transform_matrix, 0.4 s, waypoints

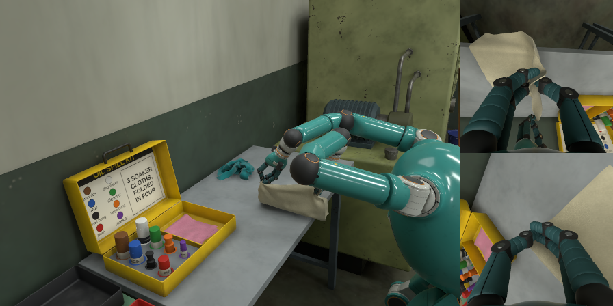R 635 110 980, 54 4 -84, -62 -66 -43, 0, tips 0 -2 143, 12 -2 144, -12 4 147. L 402 111 981, 31 4 -95, -1 100 4, 0, tips 0 1 145, 12 -3 146, -12 -2 147. Base. Camera 0 1317 1643, 51 -78 -37, -85 -53 -6
right matrix: 0.569 -0.618 0.543 0.635 -0.751 -0.659 0.038 0.110 0.334 -0.429 -0.839 0.980; gripper: 0.000; thumb: 0.000 -0.002 0.143; index: 0.012 -0.002 0.144; middle: -0.012 0.004 0.147
left matrix: -0.950 -0.015 0.311 0.402 -0.003 0.999 0.038 0.111 -0.312 0.035 -0.950 0.981; gripper: 0.000; thumb: 0.000 0.001 0.145; index: 0.012 -0.003 0.146; middle: -0.012 -0.002 0.147
base: 0.000 0.000 0.000

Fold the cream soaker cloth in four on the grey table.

right matrix: 0.612 -0.579 0.538 0.637 -0.735 -0.668 0.117 0.055 0.291 -0.467 -0.835 0.980; thumb: 0.000 0.024 0.124; index: 0.012 -0.020 0.133; middle: -0.012 -0.023 0.131
left matrix: -0.950 -0.025 0.312 0.403 0.014 0.992 0.124 0.059 -0.312 0.123 -0.942 0.980; thumb: 0.000 -0.030 0.122; index: 0.012 0.023 0.130; middle: -0.012 0.024 0.131
